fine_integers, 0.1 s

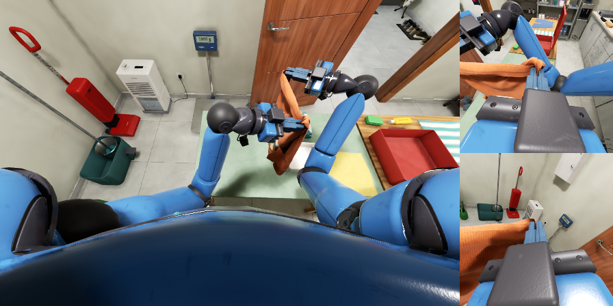R 600 -214 1261, 55 82 -16, 74 -39 54, 3. L 364 -192 1262, 14 -94 -31, -99 -10 -14, 4. Base. Head 0 63. Camera 94 0 1624, 45 0 -89, 0 -100 0
59986,-21445,126051,-15671,-15604,-18504,296,36419,-19241,126240,14828,-14820,12194,385,0,0,0,-15,11010

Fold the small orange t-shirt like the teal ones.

60294,-22540,124227,-16033,-15957,-18210,143,36359,-20383,124488,15055,-15198,12044,220,6,12,1,2,11008
